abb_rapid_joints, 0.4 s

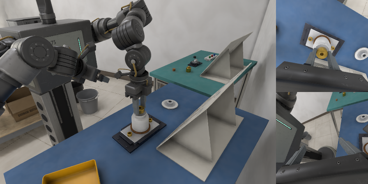R joints 76 37 -50 130 -65 28 -78, 352 -53 237, -31 77 -56, 95 20 -26, 110. L joints 109 -8 -108 71 -76 25 165, 551 -24 125, 0 0 -100, 6 100 0, 35. Torso joints 690. Base. Camera 842 -474 510, -48 72 -50, 84 54 -3
T_ROB_R: MoveAbsJ [76.2,37.5,-49.6,129.9,-65.2,28.1,-78.1], vmax, fine, tool0;
T_ROB_R: g_MoveTo 110.0;
T_ROB_L: MoveAbsJ [109.4,-7.7,-108.4,70.5,-76.5,25.0,164.9], vmax, fine, tool0;
T_ROB_L: g_MoveTo 35.2;
Set_torso [690.1];
Set_base [0.0,0.0,0.0];

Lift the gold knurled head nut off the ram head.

T_ROB_L: MoveAbsJ [109.6,-7.8,-108.6,70.7,-76.2,25.2,163.2], vmax, fine, tool0;
T_ROB_L: g_MoveTo 46.2;
